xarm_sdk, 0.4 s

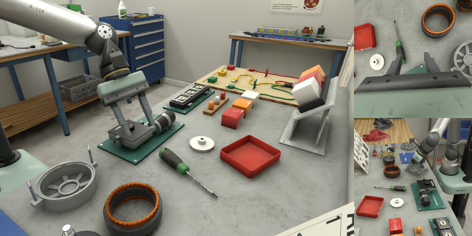R 435 304 126, 56 -11 -82, -40 -91 -14, 52. Base. Camera 784 -43 415, -50 72 -48, 82 57 0
arm.set_servo_cartesian([434.7, 303.6, 125.7, -170.2, -33.3, -29.0])
arm.set_gripper_position(404)
base.move(0.0, 0.0, 0.0)

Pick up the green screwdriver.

arm.set_servo_cartesian([459.0, 356.5, 88.4, -178.4, -39.7, -17.0])
base.move(0.0, 0.2, 0.0)
